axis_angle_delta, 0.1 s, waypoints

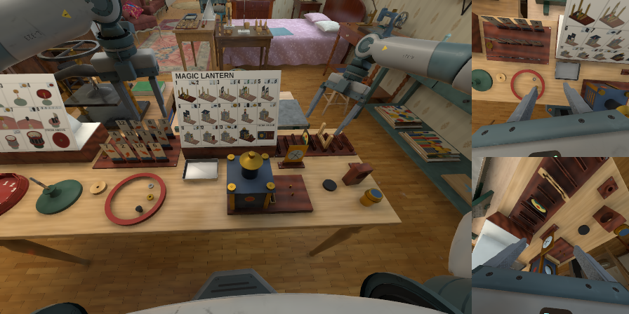R 641 -385 198, -21 33 -92, -85 -52 1, 124. L 585 217 312, 1 0 -100, 18 -98 0, 68. Base. Camera 134 -7 620, 65 -5 -76, -8 -100 0

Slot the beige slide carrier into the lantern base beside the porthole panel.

right position: 5.0 -7.6 -3.2; rotation: 0.19 0.06 -0.98 26.3
left position: 0.0 0.1 0.0; rotation: -0.35 0.40 -0.85 0.7
base: 0.0 0.0 0.0
